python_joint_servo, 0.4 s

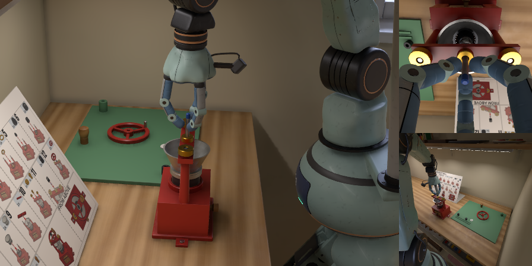R joints -38 7 105 -6 62 -20, 340 255 224, 0 0 -100, 50 87 -1, 11, tips 0 -14 147, 12 7 146, -12 7 147. Torso joints 269. Base. Camera 312 1267 692, 0 -90 -44, -100 -3 4
arm.servo_j([-0.655, 0.128, 1.828, -0.100, 1.079, -0.352])
arm.gripper.move(0.011)
arm.move_thumb(0.000, -0.014, 0.147)
arm.move_index(0.012, 0.007, 0.146)
arm.move_middle(-0.012, 0.007, 0.147)
torso.move(0.269)
base.move(0.000, 0.000, 0.000)

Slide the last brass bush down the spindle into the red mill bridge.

arm.servo_j([-0.653, 0.141, 1.849, -0.102, 1.045, -0.351])
arm.gripper.move(0.012)
arm.move_thumb(0.000, -0.014, 0.146)
arm.move_index(0.011, 0.007, 0.146)
arm.move_middle(-0.012, 0.007, 0.146)
